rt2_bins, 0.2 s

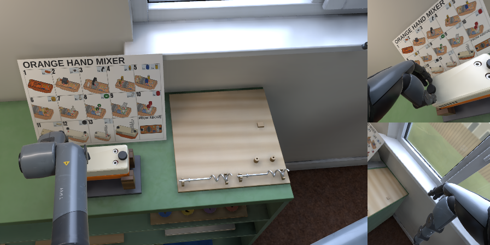R 421 -331 405, 0 0 -100, 100 -1 0, 96, tips 17 -13 122, 29 106 123, 6 107 125, -18 107 121. L 607 483 158, -1 -1 -100, -100 10 1, 31, tips 16 -23 123, 26 -71 125, 6 -71 125, -13 -40 66. Camera 104 381 1011, 48 -24 -84, -41 -91 4

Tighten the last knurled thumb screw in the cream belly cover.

0 128 128 128 128 128 128 0 128 128 128 128 128 128 128 128 128 128 128 128 128 127 128 128 128 185 173 128 128 128 128 128 128 128 128 128 128 128 128
